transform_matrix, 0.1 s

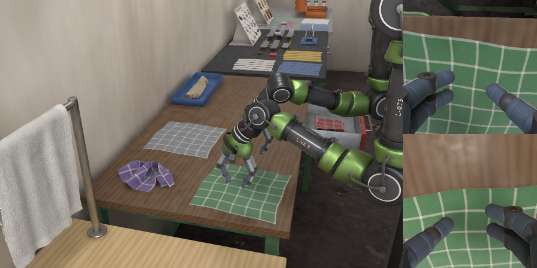R 416 -115 938, 0 0 -100, -99 10 0, 34, tips 0 -26 146, 12 25 147, -12 25 147. L 435 98 938, 0 0 -100, 100 -6 0, 34, tips 0 26 145, 12 -25 147, -12 -25 147. Base. Camera 234 1067 1585, 27 -85 -45, -96 -29 -3
right matrix: -0.102 -0.995 -0.002 0.416 -0.995 0.102 -0.003 -0.115 0.003 0.002 -1.000 0.938; gripper: 0.034; thumb: 0.000 -0.026 0.146; index: 0.012 0.025 0.147; middle: -0.012 0.025 0.147
left matrix: 0.065 0.998 -0.002 0.435 0.998 -0.065 -0.004 0.098 -0.005 -0.002 -1.000 0.938; gripper: 0.034; thumb: 0.000 0.026 0.145; index: 0.012 -0.025 0.147; middle: -0.012 -0.025 0.147
base: 0.000 0.000 0.000

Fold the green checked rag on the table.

right matrix: -0.102 -0.995 -0.002 0.416 -0.995 0.102 -0.002 -0.114 0.003 0.002 -1.000 0.933; thumb: 0.000 -0.027 0.146; index: 0.012 0.024 0.147
left matrix: 0.063 0.998 -0.002 0.435 0.998 -0.063 -0.004 0.098 -0.004 -0.002 -1.000 0.933; thumb: 0.000 0.027 0.145
